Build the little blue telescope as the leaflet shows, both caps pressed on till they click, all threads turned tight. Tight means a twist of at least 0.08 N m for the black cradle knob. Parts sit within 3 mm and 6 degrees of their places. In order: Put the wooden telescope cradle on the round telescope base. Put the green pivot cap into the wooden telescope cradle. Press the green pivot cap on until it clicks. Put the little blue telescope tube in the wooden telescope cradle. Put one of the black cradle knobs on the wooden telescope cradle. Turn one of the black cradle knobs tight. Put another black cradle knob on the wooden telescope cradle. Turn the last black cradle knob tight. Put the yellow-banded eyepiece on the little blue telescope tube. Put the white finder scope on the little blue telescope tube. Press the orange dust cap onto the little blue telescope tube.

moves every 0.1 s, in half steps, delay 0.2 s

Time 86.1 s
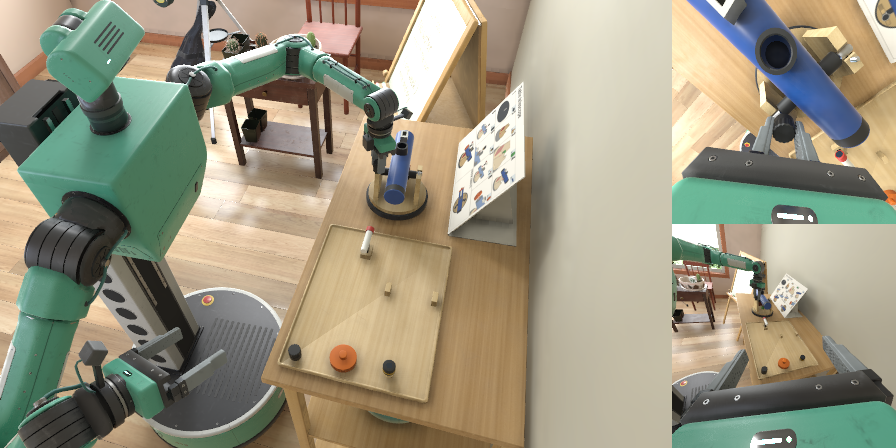C549 R439677341561530573578464449110e344730306 L518745515500600500530500405029e456693584

L498498500498602500500
L498498500498596500500
L498498500500562498500
hold
hold
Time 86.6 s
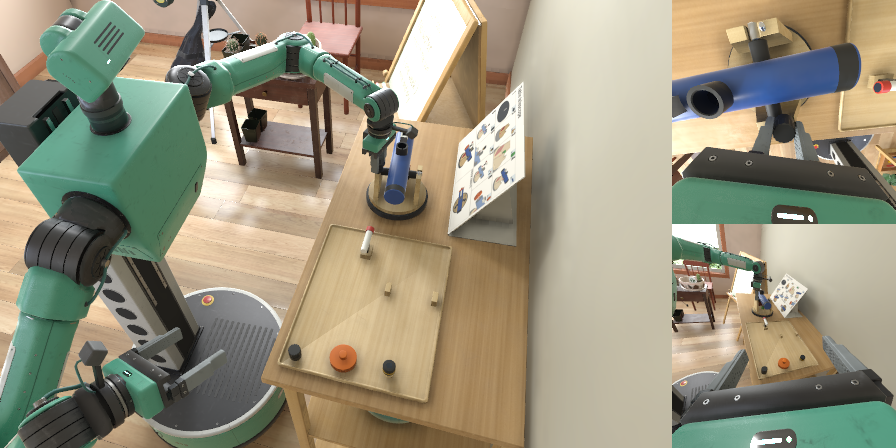C549 R439677341561530573578464449110e344730306 L518745515500600500442500419029e457691584

L498498500500500500500
hold
L498498500500500500510
L498498500500500500509
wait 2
L500498502500492500500
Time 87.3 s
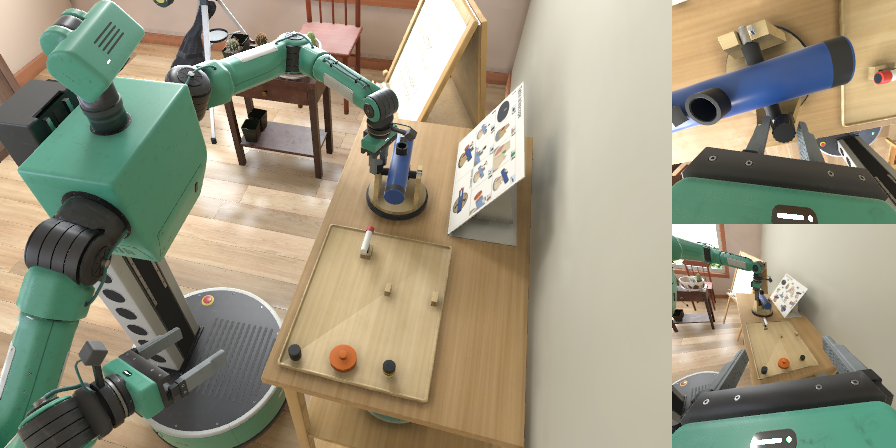C549 R439677341561530573578464449110e344730306 L518745515500600501439500421038e457691584

L500498502500456500500
L498498500500418500500
L496498500500400500500
L496498500500396500500
L498498500500396500500
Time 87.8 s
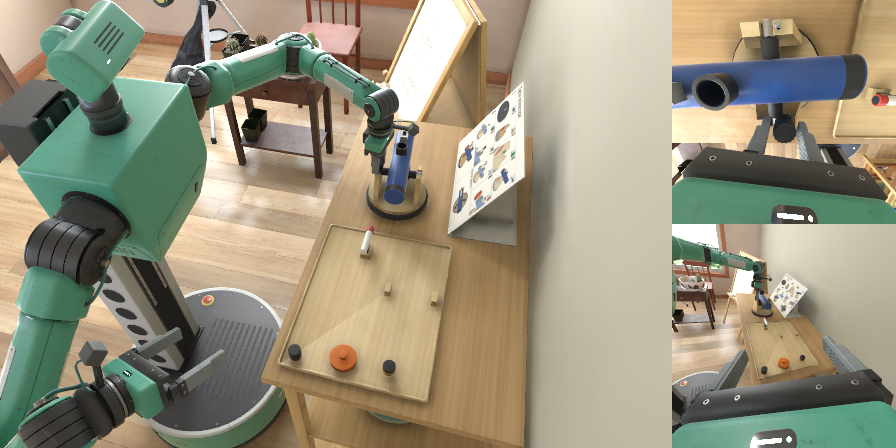C549 R439677341561530573578464449110e344730306 L519745515500600501467500405038e457691584

L500500500500396500500
L498500500500396502500e502502498
L498498500500396502500
L498496502500396500500
L498498502500396500500
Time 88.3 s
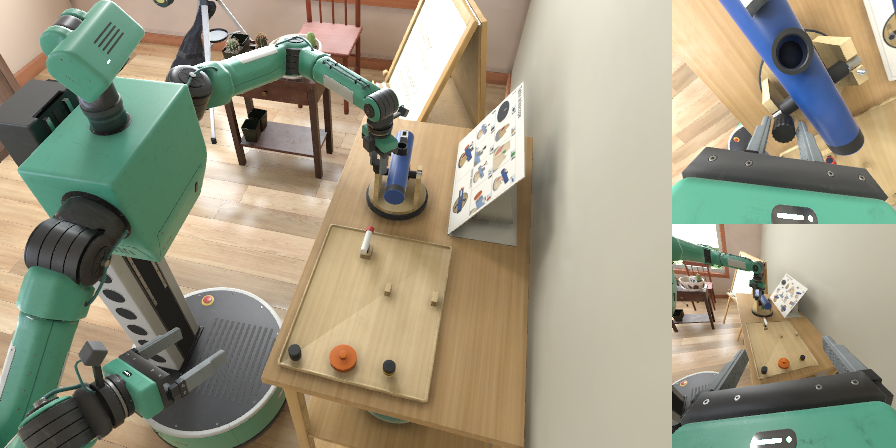C549 R439677341561530573578464449110e344730306 L518745515499600500561500421038e456693584

L498498500500394500500
L498500500500398500500
L498500500500398500500e502502498
L498498500500396502500
L498498500500394502500
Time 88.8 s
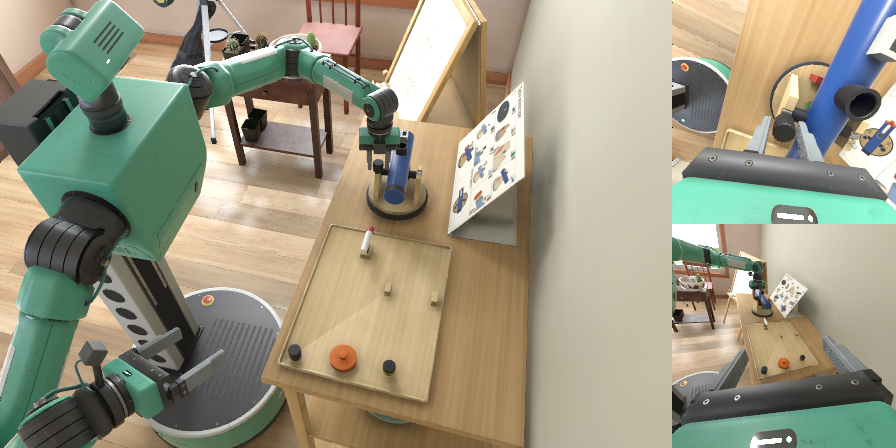C549 R439677341561530573578464449110e343730306 L518745515500600500600500507038e456695584

L500498500500394500500
L500498500500396500500
L498498500500396500500e502502498
L498498502500396500500
L498498502500396500500
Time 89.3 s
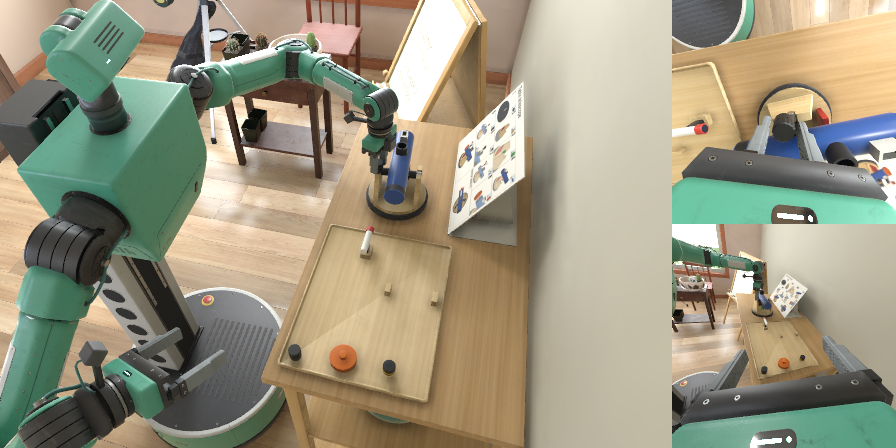C549 R439677341561530573578464449110e344730306 L519745515500600500548500588038e456696583

L498500500498398502500
L498500500498396502500
L498498500500394500500
L498498500502404500500e502500500
L498498500500440500500
